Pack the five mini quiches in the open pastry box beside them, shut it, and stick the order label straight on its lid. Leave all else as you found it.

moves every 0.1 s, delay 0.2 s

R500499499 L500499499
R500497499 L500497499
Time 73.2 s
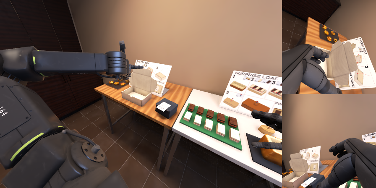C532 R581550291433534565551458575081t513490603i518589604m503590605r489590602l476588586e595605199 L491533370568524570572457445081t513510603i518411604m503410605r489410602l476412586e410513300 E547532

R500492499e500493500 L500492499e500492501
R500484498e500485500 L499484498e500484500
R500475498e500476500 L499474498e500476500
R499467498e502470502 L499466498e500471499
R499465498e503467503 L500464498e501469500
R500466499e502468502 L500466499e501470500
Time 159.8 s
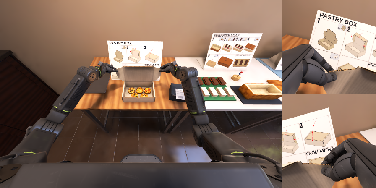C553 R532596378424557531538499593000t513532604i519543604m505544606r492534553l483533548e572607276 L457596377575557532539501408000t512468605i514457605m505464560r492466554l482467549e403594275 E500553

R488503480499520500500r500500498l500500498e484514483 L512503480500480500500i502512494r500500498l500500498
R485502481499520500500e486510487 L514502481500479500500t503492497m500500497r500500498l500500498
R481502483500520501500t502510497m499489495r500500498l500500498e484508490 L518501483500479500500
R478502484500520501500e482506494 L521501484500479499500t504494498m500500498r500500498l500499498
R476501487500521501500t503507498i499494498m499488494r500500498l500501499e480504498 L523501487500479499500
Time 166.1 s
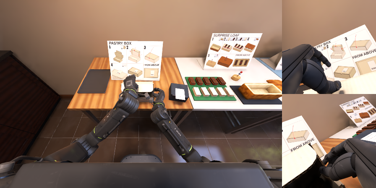C553 R520616349453537580582484556002t518530605i520546605m506542605r492536549l482534544e565621243 L492594348521573566527560425024t514486604i512436605m506463562r491466555l482467550e435616264 E500553

hold
hold
hold
hold
hold
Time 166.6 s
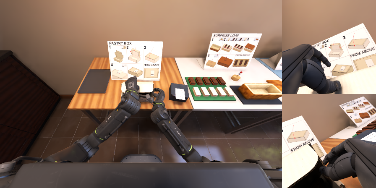C553 R520616350453537580582484556002t517530605i520547605m505542605r492536549l482534544e566621243 L493597348521572566527560425023t513485604i512436605m506463562r491466555l482467550e436616263 E500553

Lt499501501
Rt499503499m500498499
Rt501500500m500499500
Rt500499500i500501500m500501500
Rt499498500i500502500m500502500 Lt499502500
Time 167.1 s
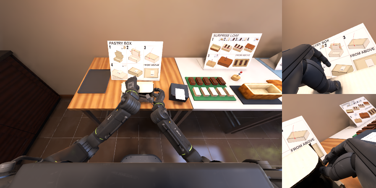C553 R520616350453537580582484556002t517530605i520547605m505542605r492536549l482534544e566621243 L493597348521572566527560425023t513485605i512436605m506463562r491466555l482467550e436616263 E500553

Rt499498500i500503500m500503500
Rt499497500i500504500m500504500
Rt498495500i500505500m500510500r500500502l500500501
Rt497497500r500500503l500499503
Rt497499500r500499505 Lt499502499
Rt497501499r500498503l500500503
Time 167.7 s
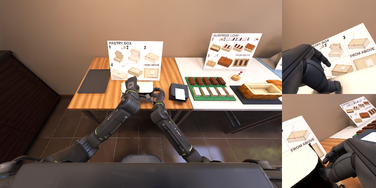C553 R520616350453537580582484556011t517526605i520551605m505548605r492535550l482534545e566621243 L493597348521572566527560425023t513485605i512436605m506463562r491466555l482467550e436616263 E500553

R501500494t498501500r500499503l500500502
R503502485
R511501477l500500501
R524498475l500500501e526495476
R537488483e536491484 Lt499501501
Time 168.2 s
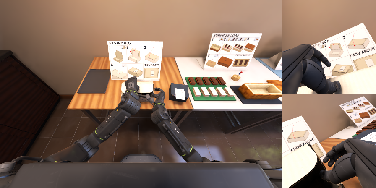C553 R521617348453537580582484556016t513525605i520553605m505554605r492534555l482533549e566621241 L493597348521572566527560425024t513486604i512436605m506463562r491466555l482467550e436616263 E500553

R545476498e541488500
R541469517499497499500e541485521
R530467535496493497500e540481542
R515473544493487494500e537476555
R502484545491483492500e534472558 Lt500501500
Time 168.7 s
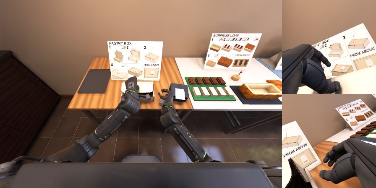C553 R533612344452537579581485556016t513525605i520553605m505554605r492534555l482533550e578618238 L493597348521572566527560425024t512486605i512436605m506463562r491466555l482467550e436616263 E500553

R494494541489480491500
R489501538488478490500
R487504537488478490500 Lt501500500
R486505537488477490500
R485506537487477490500
